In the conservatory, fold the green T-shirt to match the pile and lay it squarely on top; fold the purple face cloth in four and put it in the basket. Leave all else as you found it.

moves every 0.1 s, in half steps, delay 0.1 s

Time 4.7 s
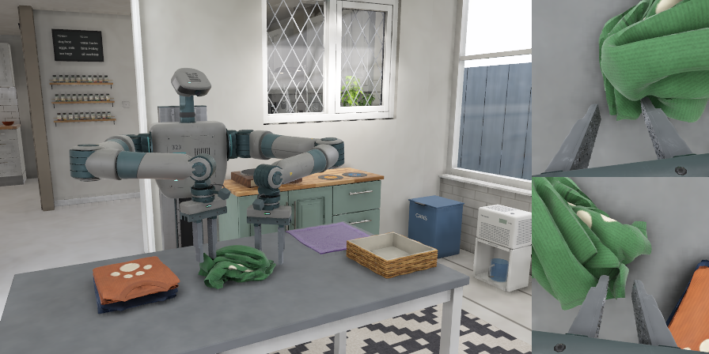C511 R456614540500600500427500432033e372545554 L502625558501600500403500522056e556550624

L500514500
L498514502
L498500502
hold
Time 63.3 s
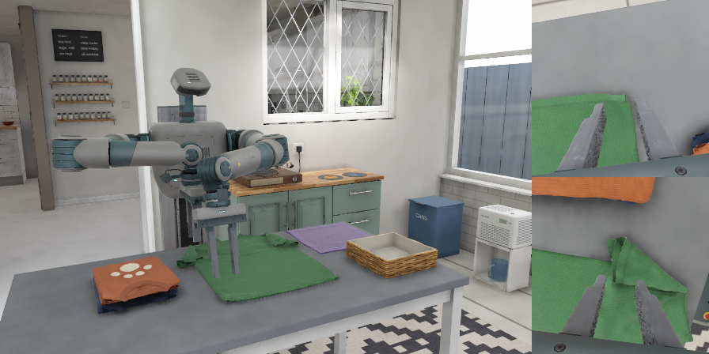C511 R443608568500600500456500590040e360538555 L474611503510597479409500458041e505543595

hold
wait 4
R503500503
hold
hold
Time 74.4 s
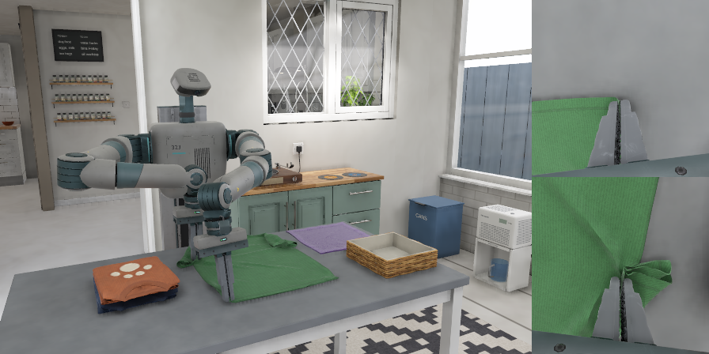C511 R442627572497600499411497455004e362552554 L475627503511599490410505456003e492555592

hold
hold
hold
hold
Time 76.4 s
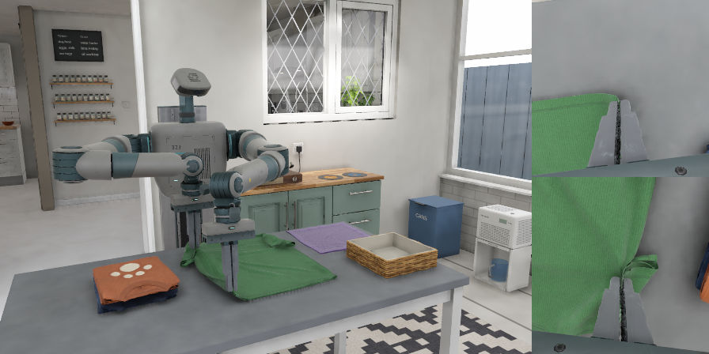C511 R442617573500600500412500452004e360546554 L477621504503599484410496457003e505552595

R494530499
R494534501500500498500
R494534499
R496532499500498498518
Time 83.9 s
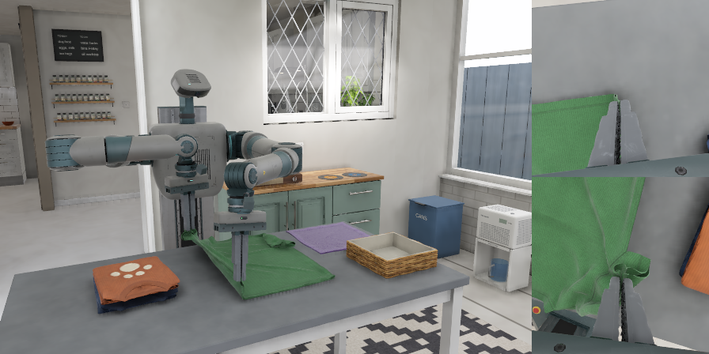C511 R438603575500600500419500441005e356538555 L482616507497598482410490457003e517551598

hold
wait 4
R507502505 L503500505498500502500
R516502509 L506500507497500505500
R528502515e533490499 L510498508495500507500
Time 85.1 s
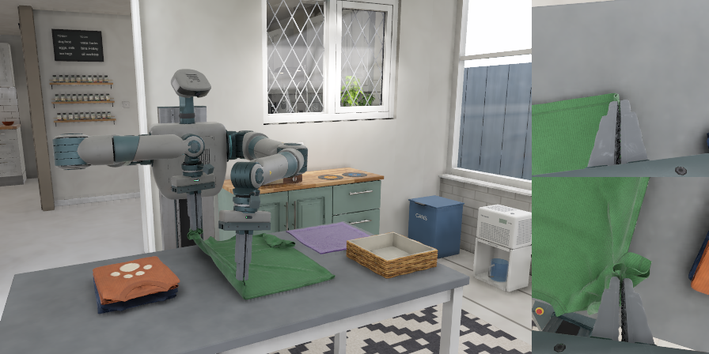C511 R444603578500600500419500441005e362537555 L484615508493598479411484458003e522552600

R552510526 L521500514493500514500
R552512526501500496500 L521502514493500516500
R550516524501500496500 L521504514491500516500
R550520524 L521508512492500518500
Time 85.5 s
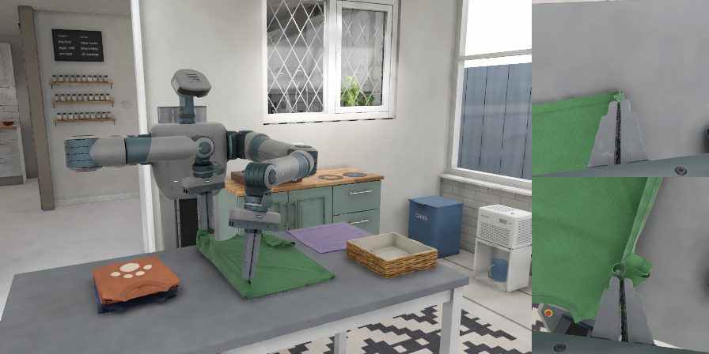C511 R452605581502600502419503441005e370539555 L487615509485596475412476459003e531554605

R550526522501500496500 L521512514492500518500
R548530523501500496500 L523514513492500520500
R546534523501498496500 L523516511492500518500
R543534519501500496500e538518504 L519518512492500518500
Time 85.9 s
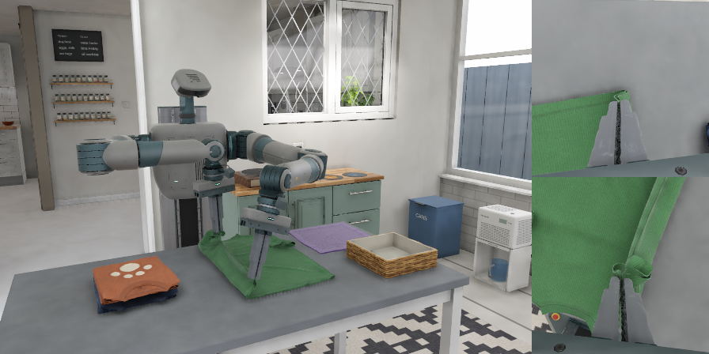C511 R461608585504600502419505441005e378542555 L491617511476593471415465460003e539559610

R539538518501500496500e536516505 L517518511490500519500e537526531
R534542517 L517522511490500519500
R532544518 L516522509490500521500
R528544515 L514522509492500518500
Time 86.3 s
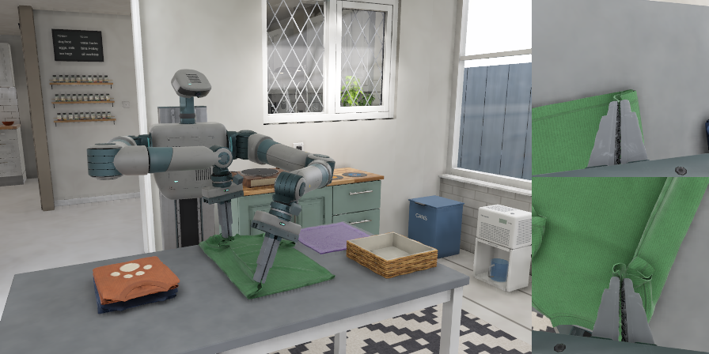C511 R468614588506600503419507441005e384545556 L494620513466588466420454462003e546564616

R525542513502500498500 L512522508491500516500
R519538510 L508518507493500514500
R512530508 L505514505
R505518505500500498500 L503508503497500507500
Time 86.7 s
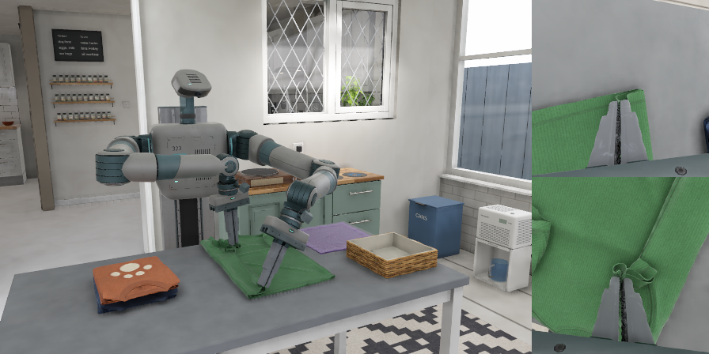C511 R472621590507600504419508441005e389550557 L497623514458582462425445464003e550570621

hold
L498502502
hold
hold
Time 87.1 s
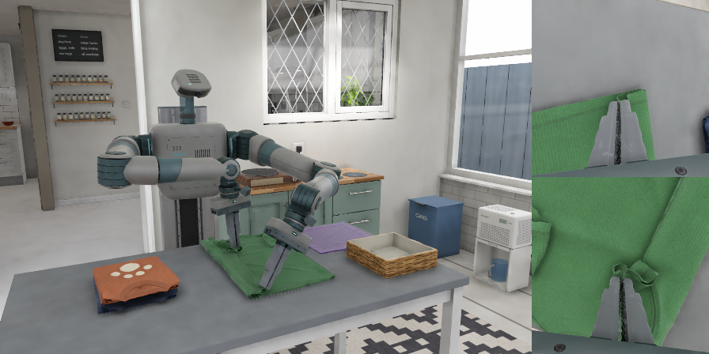C511 R473623591507600504419508441005e390551557 L497624514455581461426442465003e551572622

hold
hold
R496502501 L496500499
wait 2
L496500501
hold
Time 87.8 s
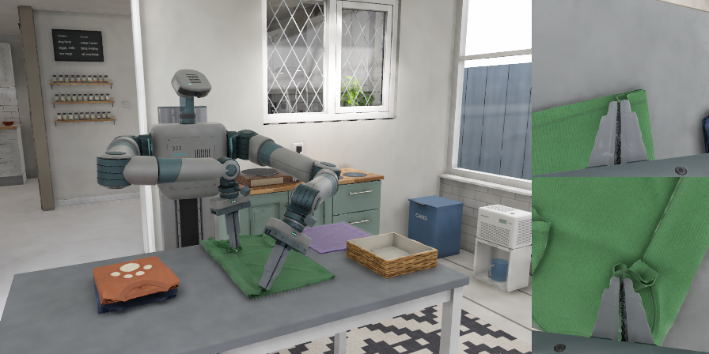C511 R473623591507600504419508441005e389551557 L497624514455581461426442465003e551572622

hold
R500504502 L501502504
R503508503500500500515 L506502507500500500516
R503508503
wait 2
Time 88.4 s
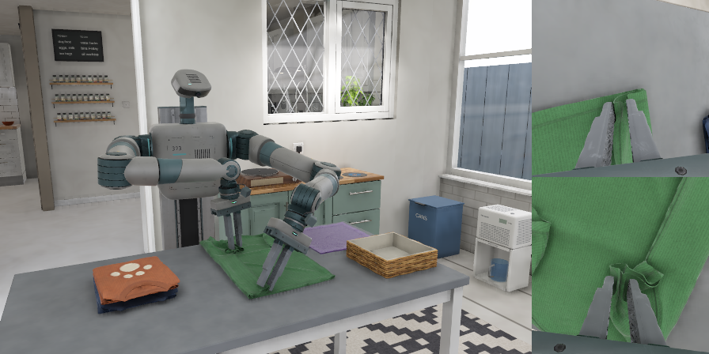C511 R473624591507600504419508441020e390552557 L498624514455581461426442465019e552572623

hold
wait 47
R500502502 L500500502
R505502505 L503500503
R514502507 L507500505
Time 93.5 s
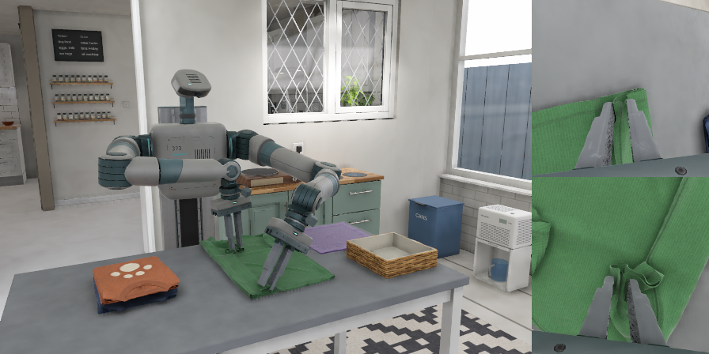C511 R474624591507600504419508441020e390552557 L498624515455581461426442465018e552572623

R523502513 L512500508
R530504516 L519498510
R535504519 L521496514
R535502519500500498515 L524494515502500498516
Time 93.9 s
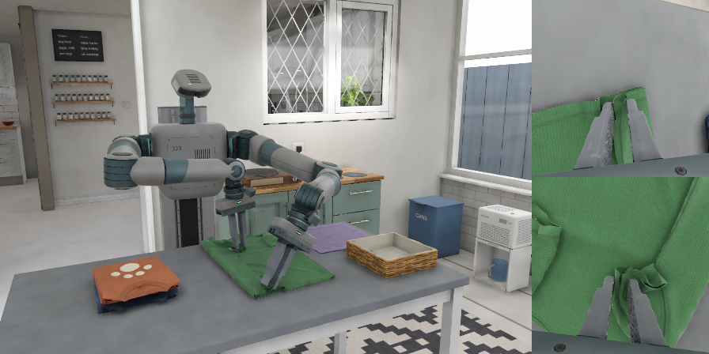C511 R478625593507600504419508441020e394552558 L501624516455581461426442465019e553572624

R532498516 L524490515501500496500
R528492515501500496500 L526488515504500491500
R523482511 L523478511504500489500
R519470512501498496500 L521468512506500489500
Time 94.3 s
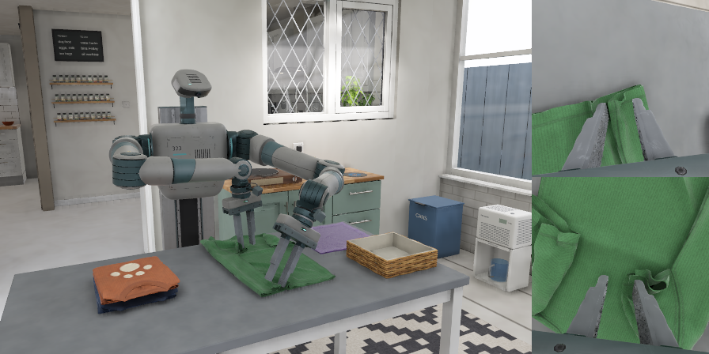C511 R483624595508600504419509442035e399552560 L505623518457582462425445464035e555571626

R514460509501498496500 L519460510506500489500
R510454508501500496500 L515460511506500489500
R505460505 L512464508504500491500
R503466503502500498500 L508472507503500493500
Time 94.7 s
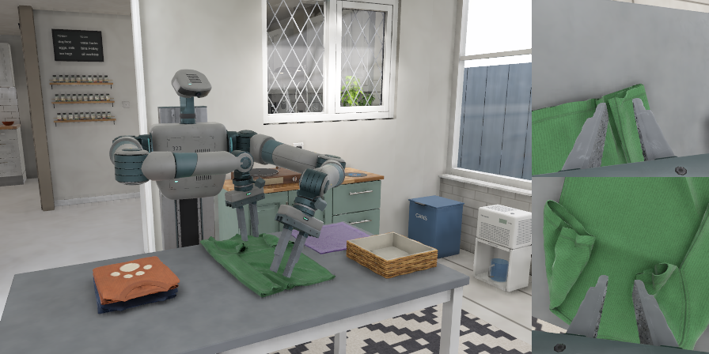C511 R486617597510599505420511441035e401549560 L508616520463586465422451463035e556565626

R500480502 L505482505503500495500
R498490500
hold
L496500501
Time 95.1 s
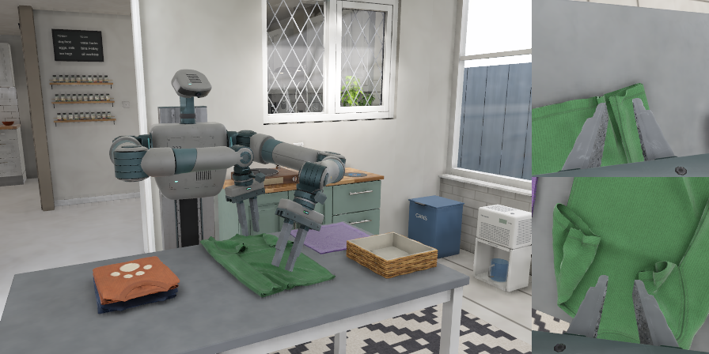C511 R486614597511599505420512441035e401547560 L510613520465587466420453462035e556562625

Le497488497
hold
hold
hold
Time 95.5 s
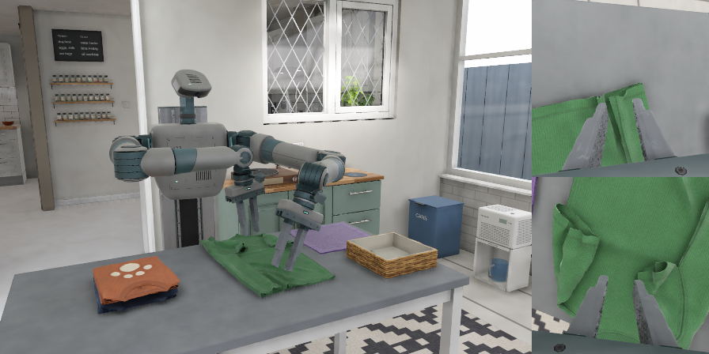C511 R486614597511599505420512441035e401547560 L509613520465587466420453462035e556561625

hold
L489502498503500495472
L479502496506500489500
L463504491512502481500
L457506491517502476500
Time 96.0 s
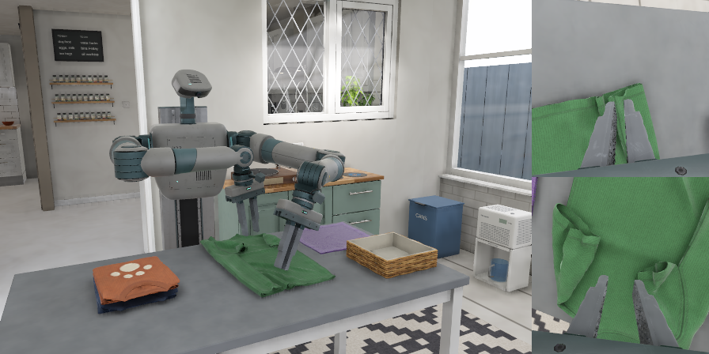C511 R486614597511599505420512441035e401547560 L508614520467588467419455461003e555560623

L452508488522502471500
L455512489523502466500
L461514492523502466500
L471520496523502466500
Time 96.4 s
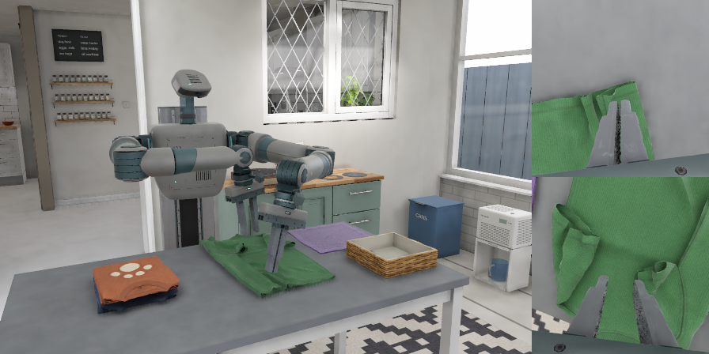C511 R486614597511599505420512441035e401547560 L501615518480595478413472458003e543555613

L479530498523502473500
L486540501520502477500
L490542502515500483500
L495538503512500487500
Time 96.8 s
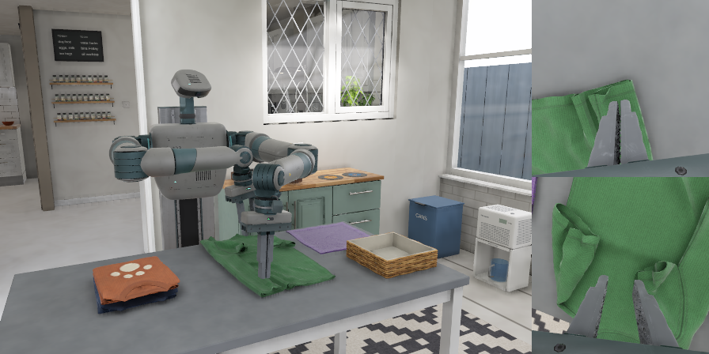C511 R486614597511599505420512441035e401547560 L497619517496600491410492457003e528553603

L497524503
L498512502503500495500
hold
hold
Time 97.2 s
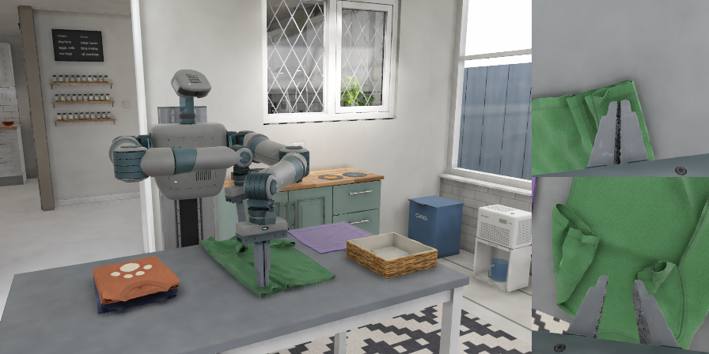C511 R486614597511599505420512441035e401547560 L497624517501600497410500457003e522554601

hold
hold
L498504502
hold
L498506502
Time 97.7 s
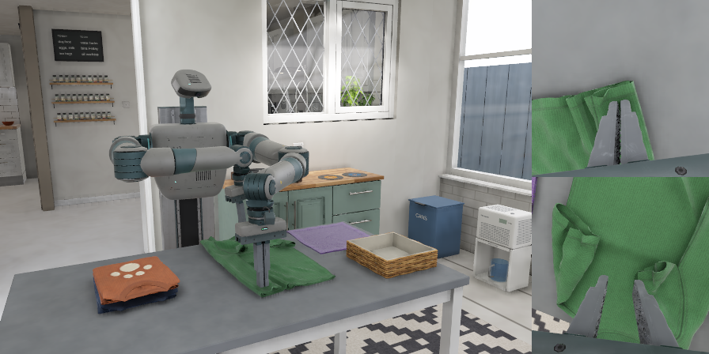C511 R486614597511599505420512441035e401547560 L497624517502600496410500457003e522554600

L498506502
L498506502
L498506502
L498506502
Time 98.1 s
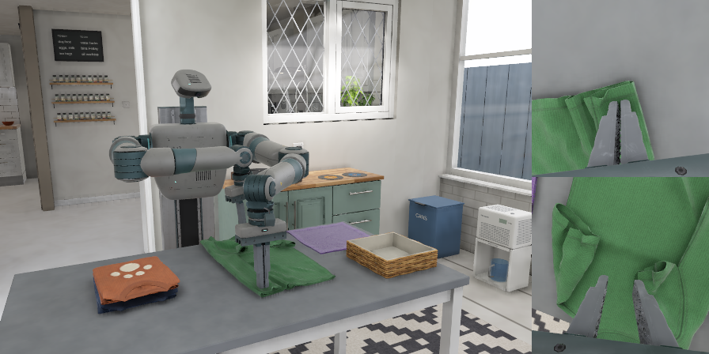C511 R486614597511599505420512441035e401547560 L497625517502600496410500457003e522555600

L498506502
L498506502
L498506502
L498506502
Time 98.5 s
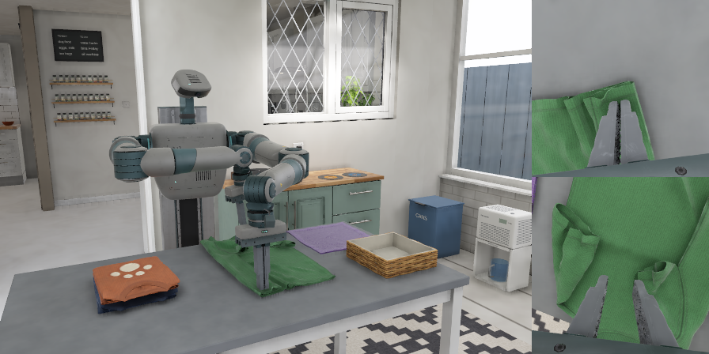C511 R486614597511599505420512441035e401547560 L497626517502600496410500457003e522555600

L500506502
L500506502
L498506502
L498506502
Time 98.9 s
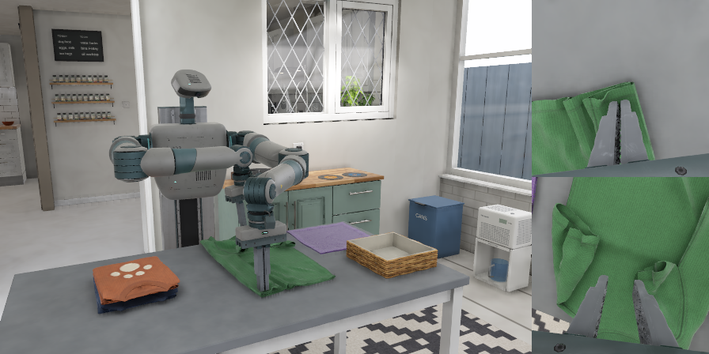C511 R486614597511599505420512441035e401547560 L497627517502600496410500457003e522556600

L498508502
hold
L498500502
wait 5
L496502501
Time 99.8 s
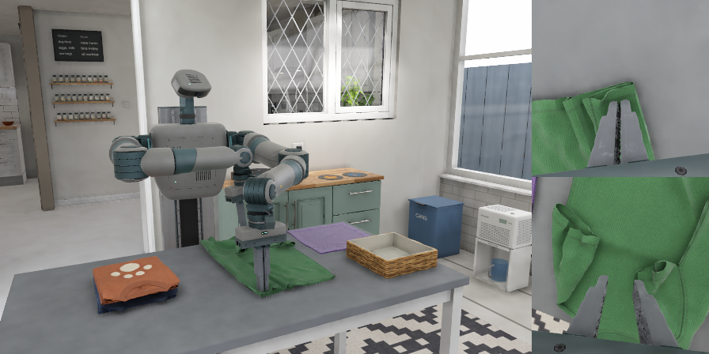C511 R486614597511599505420512441035e401547560 L497627517502600496410500457003e522556600

L494502499
L489502498
L485502497
L483502496
L480502494
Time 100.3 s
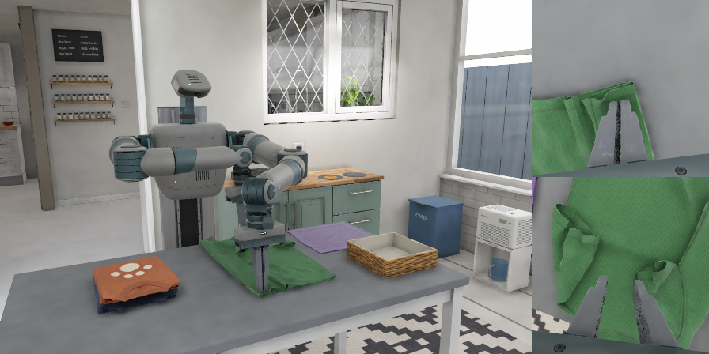C511 R486614597511599505420512441035e401547560 L496627516502600496410500457003e521556600

L478502494
L478502494
L480502494
L483502496
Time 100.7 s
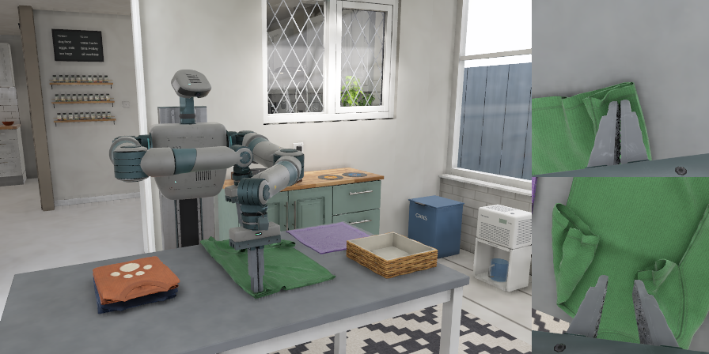C511 R486614597511599505420512441035e401547560 L492627515502600497410500457003e518556599

L485502497
L487502499
hold
hold
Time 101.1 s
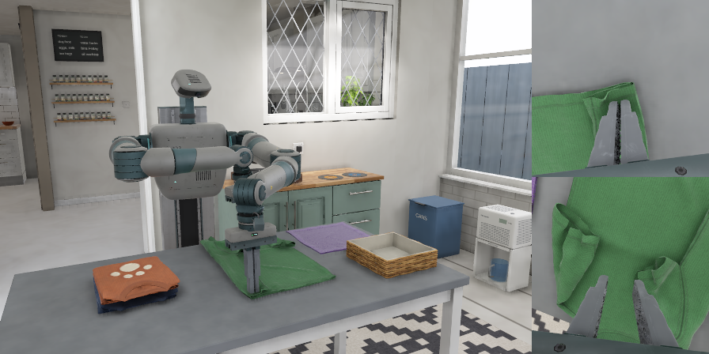C511 R486614597511599505420512441035e401547560 L490627514502600497410500457003e515556598

L498502500
hold
hold
hold
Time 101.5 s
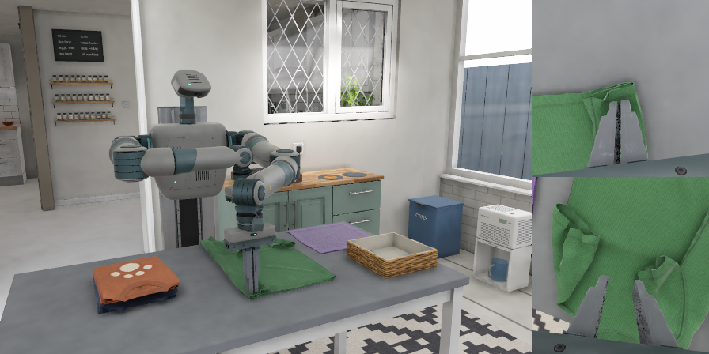C511 R486614597511599505420512441035e401547560 L490627514502600497410500457003e515557597

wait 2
R502500502500502500506 L498486502
R504500501500504502500 L498470502500500500531
R509498504498506502500 L498450502
R513496505498508502500 L503442505500500502500
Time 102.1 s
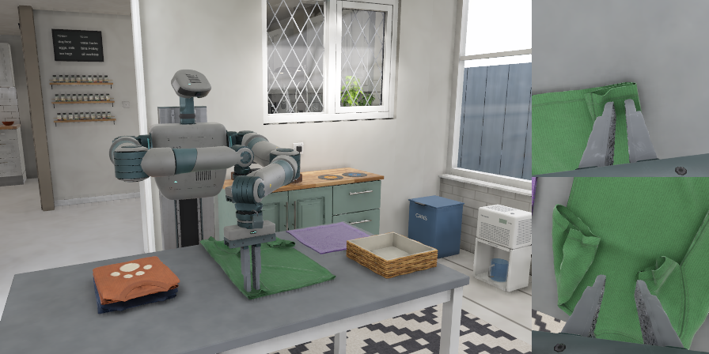C511 R487614597511599505419512442041e401547561 L490624514502600497410500457029e515556597

R518496508498508502500 L517442513
R522496508499508504500 L539448520502500502500
R524496507499506504500 L566458533e554468523
R524496507499506504500 L588462540
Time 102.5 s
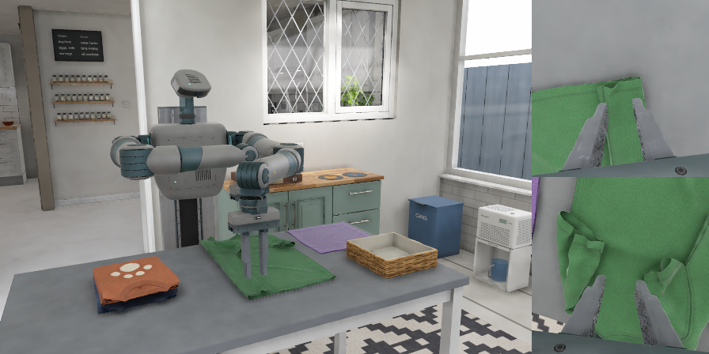C511 R490613597509600504417510446041e405546562 L493615516501600497410500457034e518551599

R522496510498506502500 L605470549
R522498510498508502500 L609478552502500502500
R522500510498508502500 L607486549
R524500507498508502500 L602494546
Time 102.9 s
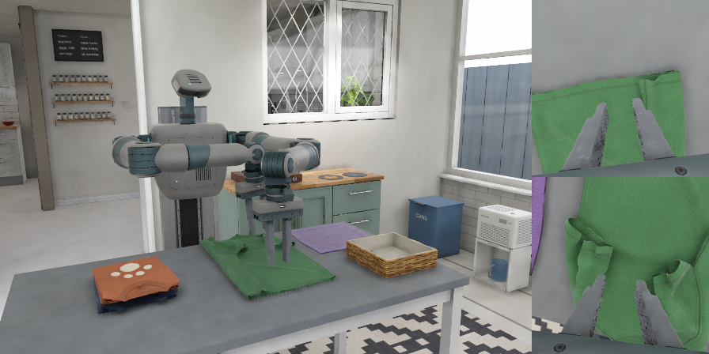C511 R494612599507600503414508449041e410545564 L510610523501600498410500457034e532548605

R524502507498508502500 L595502543502500500500
R524502505 L593508542502500500500e553500540
R522504506500508500500 L591512542e548498535
R521504504500508500500 L590518540502500500500
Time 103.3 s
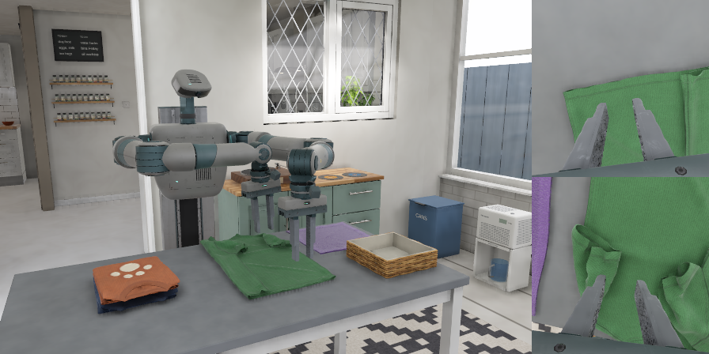C511 R498612600505600503412506452041e415544567 L527611530500600499410500457034e544548613

R521504504500508500500 L584520539502500500500
R519504502500506500500 L577524537
R515506503500506500500 L564524529
R511506502 L548520523502500500500
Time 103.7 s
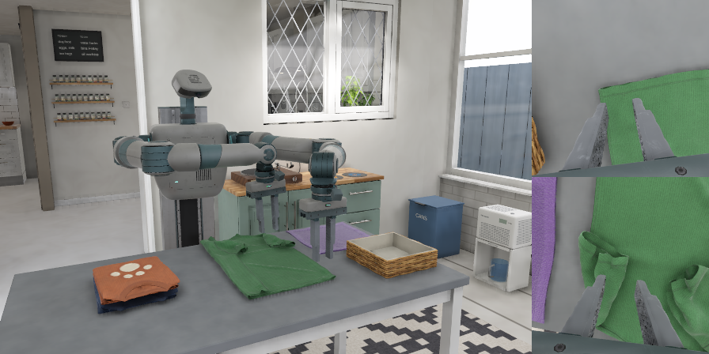C511 R502613600505600503410506456041e418545569 L541614536500600499410500457034e552549620

L528514515
L512506508
L503502503500500500500
hold
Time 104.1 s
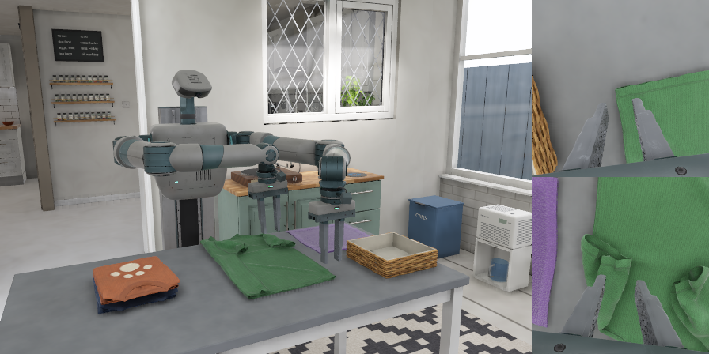C511 R503614600505600503410506458041e420545569 L546616538500600500410500457034e555551623

hold
hold
R497514503497504505494 L498512500498500500500
R493530504496508509500 L498526500498500502500
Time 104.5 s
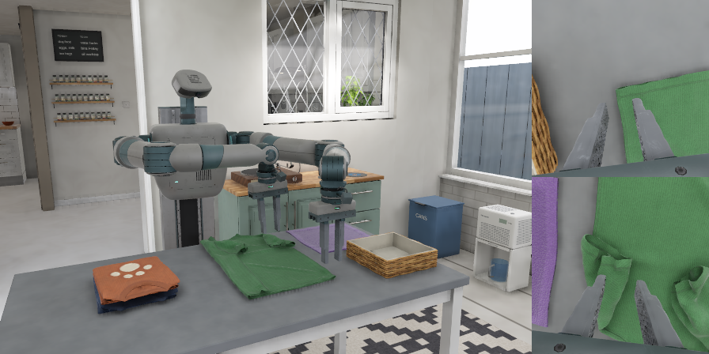C511 R503614600505600502410506458040e420545569 L546616538500600500410500457034e555551623

R493542504494512511500 L498536502
R491546504494512511500 L498540502497500505500
R491546504494512511500 L498540500497500505500
R489544504496512511500 L498536500497500505500
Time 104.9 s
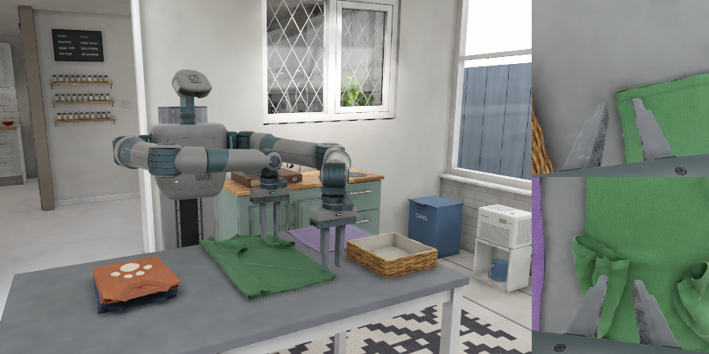C511 R502620600499600499407499463035e423547571 L546622538498600499410498457034e555554624

R493532506 L498526500e495506495
hold
hold
R496502501498500500500
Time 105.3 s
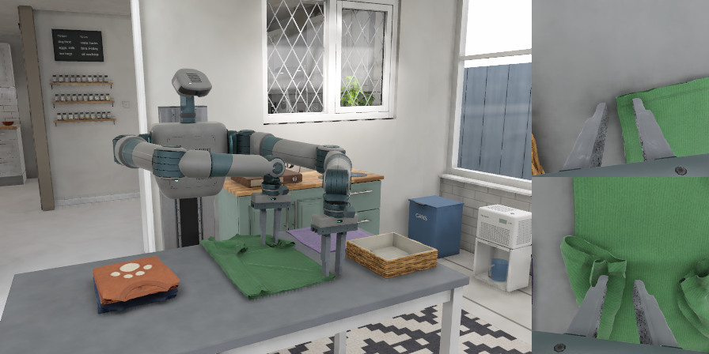C511 R501625601495600498406494468035e426549573 L546626538496600498410496457034e556556624

hold
hold
hold
hold
hold
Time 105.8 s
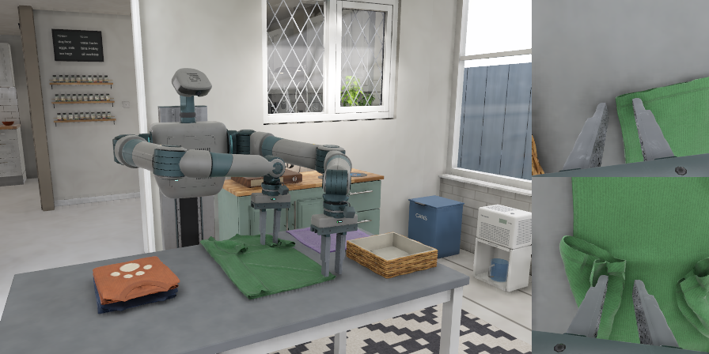C511 R501625601494600498406494468035e426549573 L546626538496600498410496457034e556556624

L497502503
L498504502
L498506502
L498506500
L496506501
L496506501
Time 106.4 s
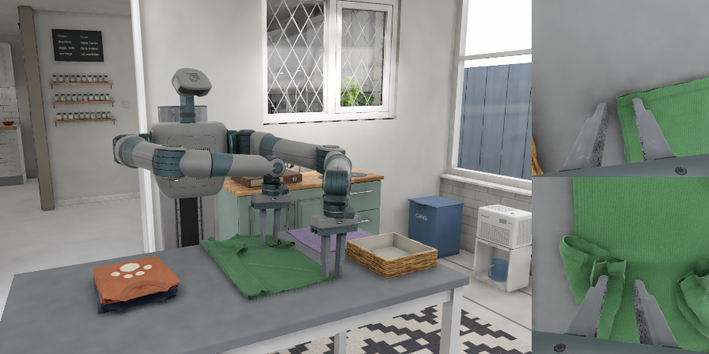C511 R501625601494600498406494468035e426549573 L546627538496600498410496457034e556556624

hold
L498506502
L498506502
L498506502
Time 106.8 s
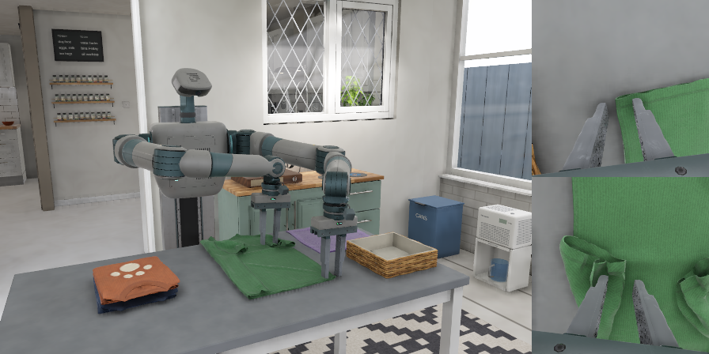C511 R501625601494600498406494468035e426549573 L546627538496600498410496457034e556557624

L498506502
L498506502
L498508502
L498500502
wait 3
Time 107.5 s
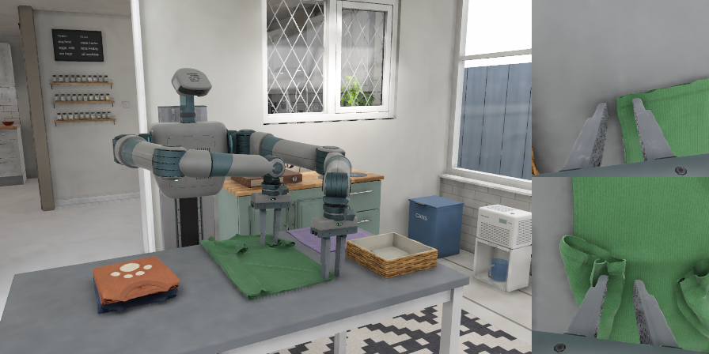C511 R501625601494600498406494468035e426549573 L546628538496600498410495457034e556557624

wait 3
R498502500
R498504500
R498506500
R498508500
hold
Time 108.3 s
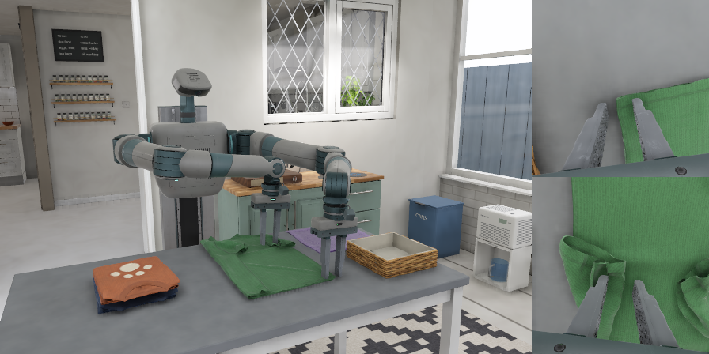C511 R501625601494600498406494468035e426549573 L546628538496600498410495457034e556557624

R498506502
R498506502
R497508503
hold
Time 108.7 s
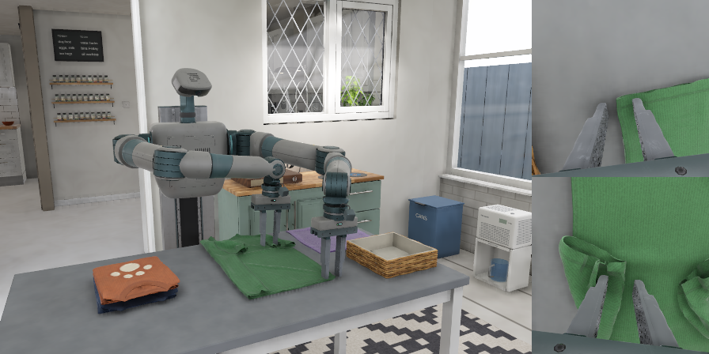C511 R501626601494600498406494468035e426549573 L546628538496600498410495457034e556557624

R496506501
R498506500
R498508500
R498508500
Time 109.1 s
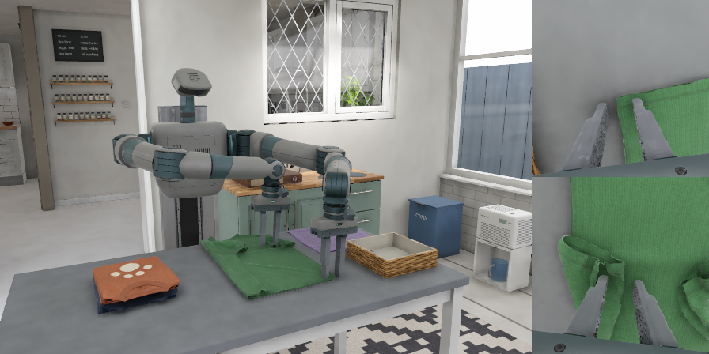C511 R501627601494600498406494468035e426550573 L546628538496600498410495457034e556557624

R498500500
hold
hold
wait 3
R498502500500500500495 L498500500500500500496
